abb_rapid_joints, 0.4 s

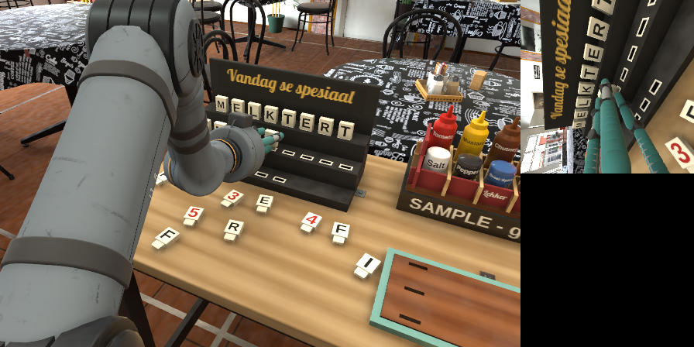R joints 43 -64 59 102 42 -62 40, 800 34 97, 94 1 -34, -17 -85 -50, 35. Torso joints 712. Base. Camera 153 -252 511, 74 35 -58, 43 -90 1
MoveAbsJ [42.7,-64.3,59.3,102.2,41.8,-62.3,40.3], vmax, fine, tool0;
g_MoveTo 35.3;
Set_torso [712.1];
Set_base [0.0,0.0,0.0];

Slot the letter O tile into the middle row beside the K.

MoveAbsJ [40.7,-61.6,56.0,102.9,40.3,-54.6,36.3], vmax, fine, tool0;
g_MoveTo 25.9;
